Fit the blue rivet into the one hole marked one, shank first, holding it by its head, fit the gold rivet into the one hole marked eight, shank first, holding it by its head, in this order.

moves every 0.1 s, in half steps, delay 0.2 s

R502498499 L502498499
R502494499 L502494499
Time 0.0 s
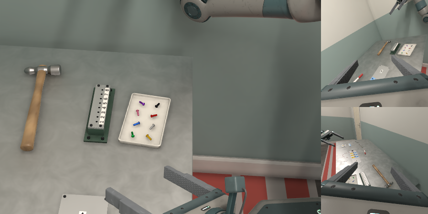C545 R477674540450543424418506557128e545722581 L501697397434529569575529559128e589750338

R502484499e499488498 L502486499e498488501
R502470499e499474498 L503472501e499474503
R504454500e499458498 L503456501e499458503
R504440500e497444499 L504440500e496446500
R504432500e496436500 L504432498e492438497
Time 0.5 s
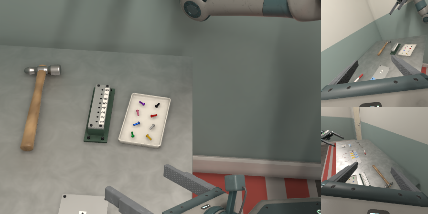C545 R477672540450543424418506557128e545718581 L501695397434529569575529559128e589746338

R502434499e496438500 L502432499e493438499
R502438499e497440499 L502438499e496440500
R502442499e499444498 L502442499e498444501
R502442499e499444498 L502442499e498444501
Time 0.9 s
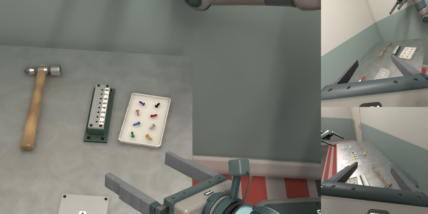C545 R477662540450543424418506557128e545708582 L501685397434529569575529559128e588736338

R502440499e499444498 L502442499e498444501
R502440499e499444498 L502442499e498444501
R504442500e499444498 L502442499e499446503
R504442500e499444498 L502442499e499444503
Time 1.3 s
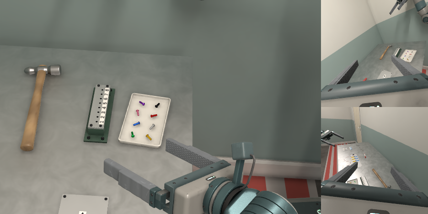C545 R477653540450543424418506557128e545699582 L501675397434529569575529559128e588727337

R504442500e499444498 L502442499e499444503
R502442499e499444498 L504442500e499444503
R502444499e499444498 L504442500e499446503
R502446499e501448497 L504446500e502448504
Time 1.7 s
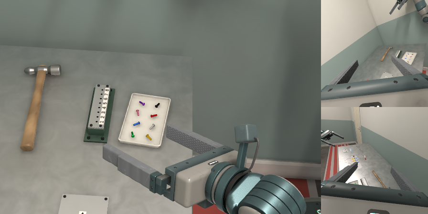C545 R477643540450543424418506557128e545690582 L501666397434529569575529559128e588718338

R502456499e506456498 L502456499e507454506
R504470498e503470497 L502470499e507468506
hold
hold
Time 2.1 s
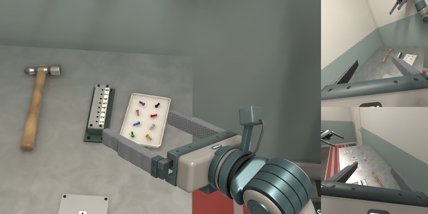C545 R477636540450543424418506557128e545683581 L501658397434529569575529559128e589710338

R502496499
hold
hold
hold
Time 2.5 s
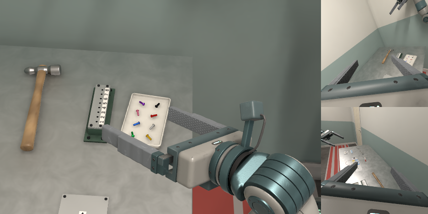C545 R477635540450543424418506557128e545682581 L501657397434529569575529559128e589710338

L504508524487504501460
L503522553473506503460
L505540587459512505460
L505554609450516506460
L506566621446520506460e425478534
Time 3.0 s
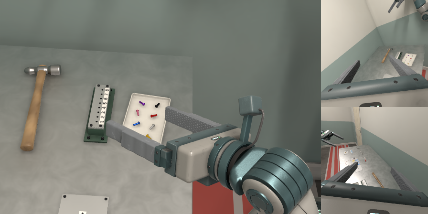C545 R477635540450543424418506557128e545682581 L501660402435534568576535555088e585707338

L507574623446522506463e418480548
L506580621445524504500e416482558
L507584617445526504500e418480563
L506586615446528501500e419480570
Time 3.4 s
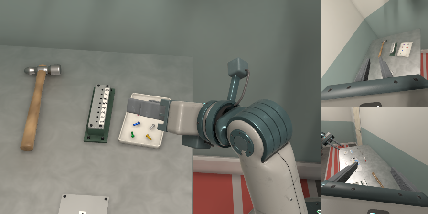C545 R477635540450543424418506557128e545682581 L501671421441552562579550534030e573704344

L507590612448530500500e424480576
L507592612449532498500e426482582
L506594611449534498500e430482586
L507596608451536497500e431470577
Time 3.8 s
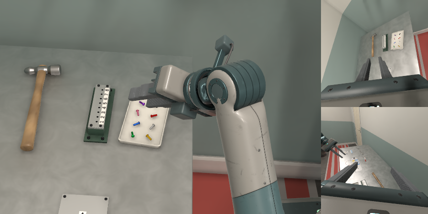C545 R477635540450543424418506557128e545682581 L502685440449568552582557506030e561701356

L505600604453538496500e432458570
L506602600454538494500
L505606598456540493500
L506608595457542490500
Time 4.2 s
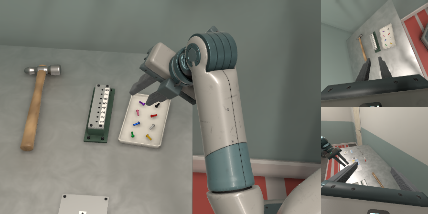C545 R477635540450543424418506557128e545682581 L502701458460582540581553474030e550696368

L505610593459542489500
L506610591460544487500
L507614588461544486500e473488616
L505616583464546483500e479492620
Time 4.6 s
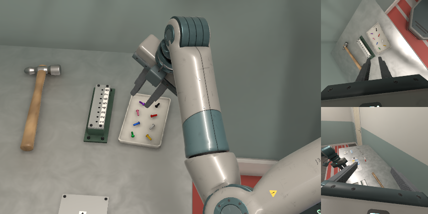C545 R477635540450543424418506557128e545682581 L502719474473592527574538444030e542693384

L504620576466546482500
L503614562468546481500
L503602549470544480500
L504578529478536483500
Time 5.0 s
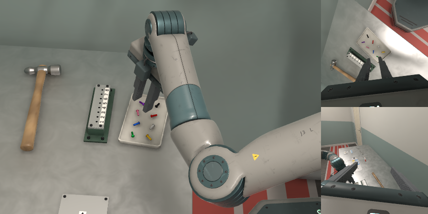C545 R477635540450543424418506557128e545682581 L502739487487598511559517421030e539691404

L504554515484526487500
L502530506492516492500
hold
L502502499
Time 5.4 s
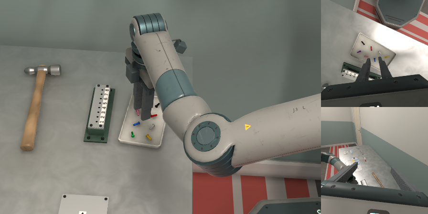C545 R477635540450543424418506557128e545682581 L503751492498600500544501410030e539689415

hold
hold
hold
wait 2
L504496498
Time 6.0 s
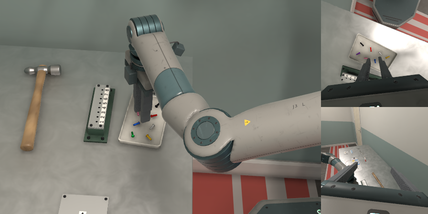C545 R477635540450543424418506557128e545682581 L503752492499600499542500409030e539688415

hold
hold
L503498497
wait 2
L502514499501500502497
L502528499499500503496
L501536497498500501497
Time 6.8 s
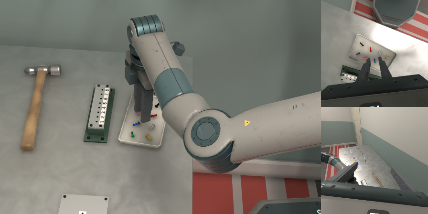C545 R477635540450543424418506557128e545682581 L503753492499600499542500409027e539689415

L501534497
L502524499500500500497
L504516498
L504506498501500502497
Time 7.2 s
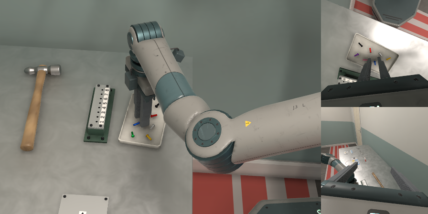C545 R477635540450543424418506557128e545682581 L503758492498600499542499409021e540690416

hold
L501498497500500500497
hold
L502498499500500500497
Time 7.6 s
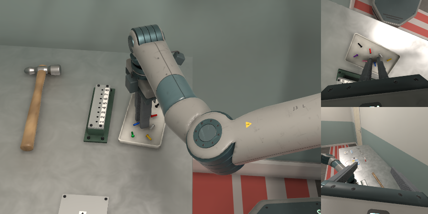C545 R477635540450543424418506557128e545682581 L503760492498600499542500409015e540691416

Le505506507
L502498499500500500497
hold
L501498497500500500497
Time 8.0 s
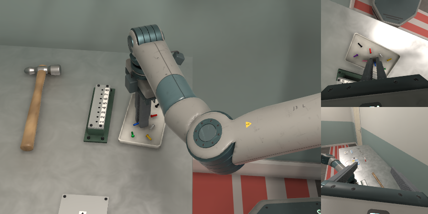C545 R477635540450543424418506557128e545682581 L503760492498600499542500409009e540692416

hold
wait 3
L502488499507494501500
L500478500516486502500
L496464502529476503500
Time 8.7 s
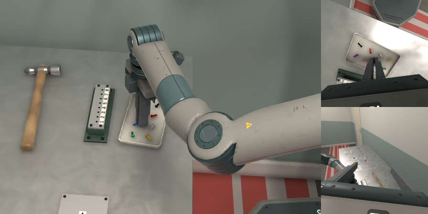C545 R477635540450543424418506557128e545682581 L503760492498600499542500409008e541692416

R503496497 L493456503542466502500
L488450503549460498500
L484448503554456494500
L477448501555456492500
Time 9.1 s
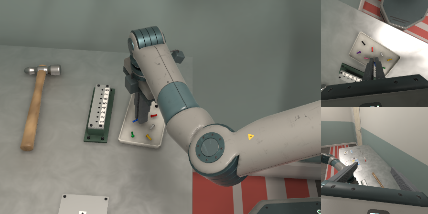C545 R477635540450543424418506557128e545682581 L502754493496599514554514417008e542696405

L471450499556456489500e542550436
L466452497555458487500e546550445
L463456494556460485500
L457462492558462482500
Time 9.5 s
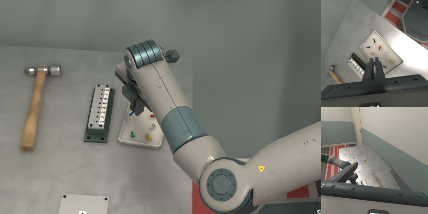C545 R477634540450543424418506557128e545682581 L498746494494590542573533440008e548703394

L454468489556464478500
L450476489557466476500
L448484485558468473500
L447492483557470471500
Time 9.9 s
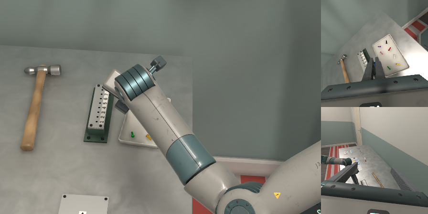C545 R477634540450543424418506557128e545682581 L491741493491574566586539468008e556710388

L449496483558472469500
L451504482558474469500
L455512482559478466500
L464518483559482464500e522526551
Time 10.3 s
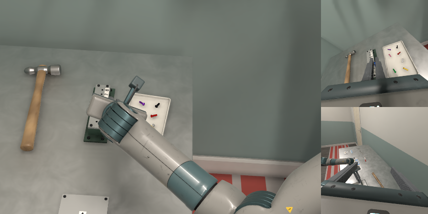C545 R477634540450543424418506557128e545682581 L482739490490552585595529494008e562716389

L471520484557484465500
L482518488546488470500
L491512493534492479500
L498506496
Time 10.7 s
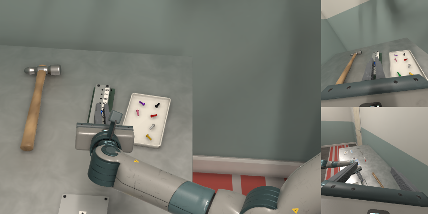C545 R477635540450543424418506557128e545682581 L476743488488525596599509510008e565720396

L501502497508498494500
hold
hold
hold
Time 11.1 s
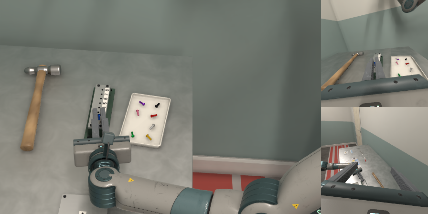C545 R477635540450543424418506557128e545682581 L475744487487514598599500513008e565720399

L497502497502500495500
L491504495503500492500
L491506495503500492500
hold
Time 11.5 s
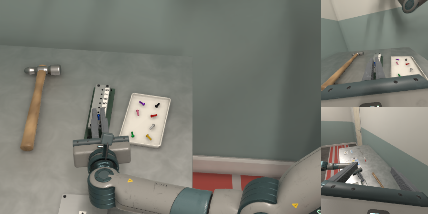C545 R477634540450543424418506557128e545682581 L474744487487514598599498513008e564719399

L499504498
L501504497
L503504497
hold
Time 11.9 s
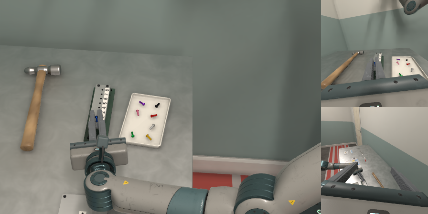C545 R477634540450543424418506557128e545682581 L473746487488513598599496513008e563718400

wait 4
L501502497
hold
hold
hold
L504498498
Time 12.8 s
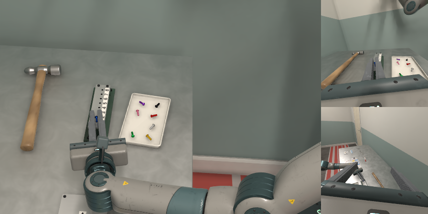C545 R477634540450543424418506557128e545682581 L473746487488513598599496513008e563718400

L504496498
hold
hold
L503500497
L503502497
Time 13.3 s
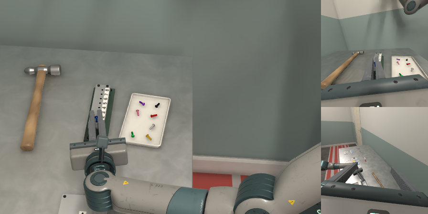C545 R477635540450543424418506557128e545682581 L473745487488513598599496513008e563719400

hold
hold
hold
L504502498
hold
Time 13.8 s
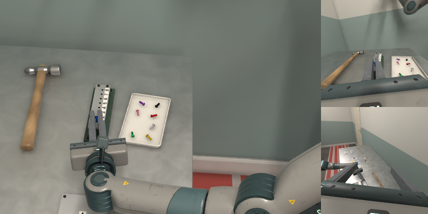C545 R477634540450543424418506557128e545682581 L473746487488513598599496513008e563718400

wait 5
L504500498
L504496498
L502496499
hold
L499500498
L501502497
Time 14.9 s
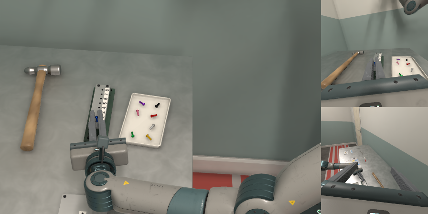C545 R477635540450543424418506557128e545682581 L473746487488513598599496513008e563719400

hold
hold
hold
L502498499
